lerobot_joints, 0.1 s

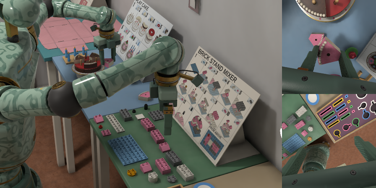R joints 134 41 -101 61 -127 138 148, 604 -356 339, 0 0 -100, 0 -100 0, 110. L joints 114 86 -99 113 124 -107 1, 438 444 123, 1 0 -100, 87 49 1, 45. Torso joints 196. Base. Camera 461 -1454 1081, 6 86 -51, 100 -6 1
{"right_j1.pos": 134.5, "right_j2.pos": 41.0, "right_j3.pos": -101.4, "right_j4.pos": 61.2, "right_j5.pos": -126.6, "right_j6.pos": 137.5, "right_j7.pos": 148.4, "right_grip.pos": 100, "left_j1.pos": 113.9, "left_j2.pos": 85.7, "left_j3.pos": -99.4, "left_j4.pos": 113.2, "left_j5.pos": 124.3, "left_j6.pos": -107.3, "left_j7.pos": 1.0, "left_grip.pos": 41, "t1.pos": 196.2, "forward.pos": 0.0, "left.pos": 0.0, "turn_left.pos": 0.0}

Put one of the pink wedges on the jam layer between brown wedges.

{"right_j1.pos": 134.5, "right_j2.pos": 41.0, "right_j3.pos": -101.4, "right_j4.pos": 61.3, "right_j5.pos": -126.6, "right_j6.pos": 137.5, "right_j7.pos": 148.4, "right_grip.pos": 100, "left_j1.pos": 115.2, "left_j2.pos": 97.2, "left_j3.pos": -96.1, "left_j4.pos": 119.6, "left_j5.pos": 128.8, "left_j6.pos": -114.9, "left_j7.pos": 7.1, "left_grip.pos": 36, "t1.pos": 196.1, "forward.pos": 0.2, "left.pos": 0.0, "turn_left.pos": 0.0}
